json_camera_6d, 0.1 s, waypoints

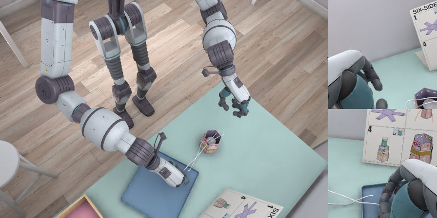R 72 273 1126, 36 21 91, 58 72 -39, 0, tips 25 51 134, 29 65 136, 9 56 78. L 276 13 1102, -7 71 70, -79 -47 40, 8, tips 24 -38 133, 26 -79 135, 9 -54 93. Base. Camera 1932, 6 -47 -88
{"right": {"position": [0.072, 0.273, 1.126], "rotation": [0.735, -0.665, -0.131, 0.577, 0.716, -0.394], "gripper": 0.000, "thumb": [0.025, 0.051, 0.134], "index": [0.029, 0.065, 0.136], "middle": [0.009, 0.056, 0.078]}, "left": {"position": [0.276, 0.013, 1.102], "rotation": [-0.615, 0.519, -0.593, -0.785, -0.474, 0.399], "gripper": 0.008, "thumb": [0.024, -0.038, 0.133], "index": [0.026, -0.079, 0.135], "middle": [0.009, -0.054, 0.093]}, "base": [0.000, 0.000, 0.000]}

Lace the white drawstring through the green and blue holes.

{"right": {"position": [0.072, 0.275, 1.128], "rotation": [0.736, -0.664, -0.130, 0.576, 0.716, -0.394], "gripper": 0.000, "thumb": [0.026, 0.061, 0.128], "index": [0.030, 0.054, 0.130], "middle": [0.009, 0.055, 0.079]}, "left": {"position": [0.277, 0.013, 1.102], "rotation": [-0.615, 0.517, -0.596, -0.786, -0.470, 0.402], "gripper": 0.007, "thumb": [0.024, -0.039, 0.133], "index": [0.026, -0.079, 0.135], "middle": [0.009, -0.054, 0.093]}, "base": [0.000, 0.000, 0.000]}
